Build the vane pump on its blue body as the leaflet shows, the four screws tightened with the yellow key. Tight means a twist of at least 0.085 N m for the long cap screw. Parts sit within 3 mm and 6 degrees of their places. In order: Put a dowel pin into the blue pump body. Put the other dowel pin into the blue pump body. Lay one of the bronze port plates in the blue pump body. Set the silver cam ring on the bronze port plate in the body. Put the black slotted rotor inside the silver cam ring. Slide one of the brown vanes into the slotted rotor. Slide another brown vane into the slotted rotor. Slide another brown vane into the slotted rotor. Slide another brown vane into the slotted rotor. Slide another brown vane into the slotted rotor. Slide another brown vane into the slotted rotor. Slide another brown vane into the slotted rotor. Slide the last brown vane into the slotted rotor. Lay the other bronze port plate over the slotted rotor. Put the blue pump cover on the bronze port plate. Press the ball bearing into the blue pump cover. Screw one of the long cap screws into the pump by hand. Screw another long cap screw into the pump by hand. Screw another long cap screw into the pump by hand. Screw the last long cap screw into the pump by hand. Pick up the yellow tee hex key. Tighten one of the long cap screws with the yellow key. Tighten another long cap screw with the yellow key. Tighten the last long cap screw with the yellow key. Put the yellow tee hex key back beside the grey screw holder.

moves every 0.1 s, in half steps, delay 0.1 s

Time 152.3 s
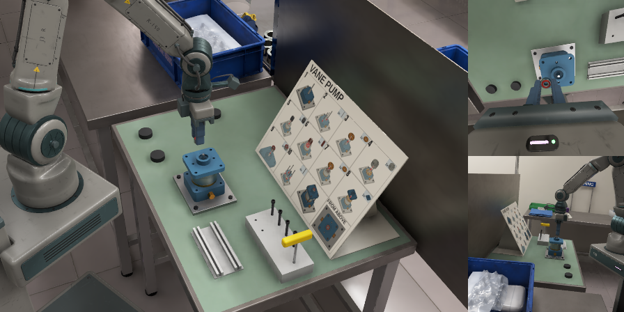C540 R483724528500600500533500405020e417607523

R512508473500506500500
R507510486
R504510494
R501508497
hold
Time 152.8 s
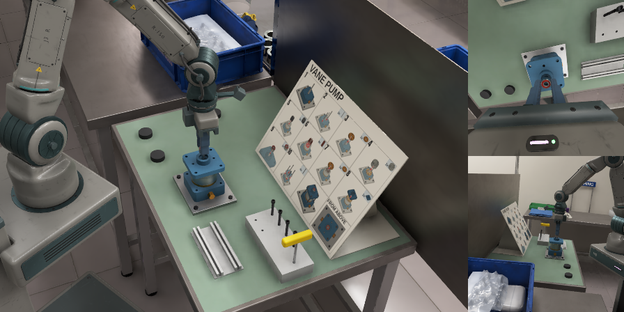C540 R484726523500600500530500405020e420608524

hold
hold
R500506500
R500512500499500498500
R500514500
R500514500
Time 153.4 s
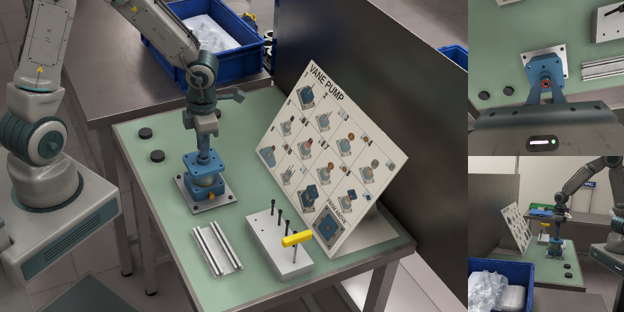C540 R484728523500600500530500405020e421608525

R500514500
R500514500
hold
hold
R500508500
hold
